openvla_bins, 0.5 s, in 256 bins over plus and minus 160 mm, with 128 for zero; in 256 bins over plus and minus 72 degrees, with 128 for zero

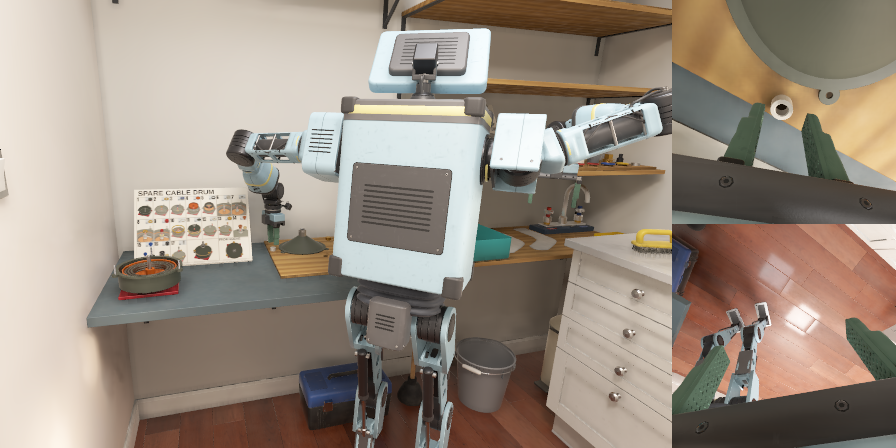R 669 -70 1297, -3 97 25, 90 13 -41, 110. L -256 69 1710, -3 97 24, 59 21 -78, 37. Base. Camera 1359, 3 -97 -25

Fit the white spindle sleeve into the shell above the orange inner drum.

128 128 128 128 128 128 255 126 147 133 128 128 128 85 128 128 128
